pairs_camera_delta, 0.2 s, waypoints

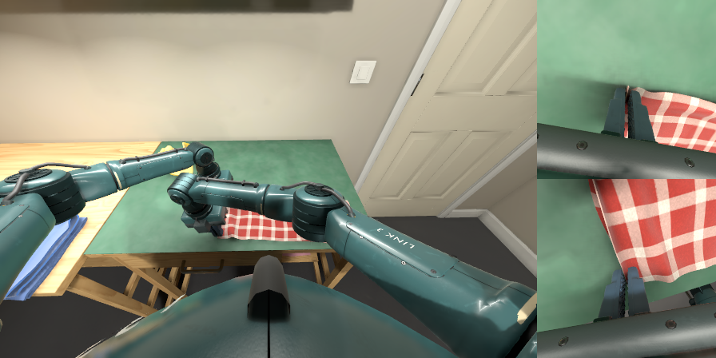R -160 167 573, 16 69 70, 99 -11 -12, 6. L -162 73 669, 17 69 70, 99 -12 -12, 6. Base. Head 0 45. Camera 1319, 0 -71 -71

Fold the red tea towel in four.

R: position x=+3 y=+0 z=+1 rotation rx=-0.1 ry=+0.3 rz=-0.1 | L: position x=+2 y=+3 z=+1 rotation rx=-0.3 ry=+0.0 rz=+0.0 grip=+1 | base forward=+0 left=+0 turn_left=+0.0 | head pan=+0.1 tilt=+0.0
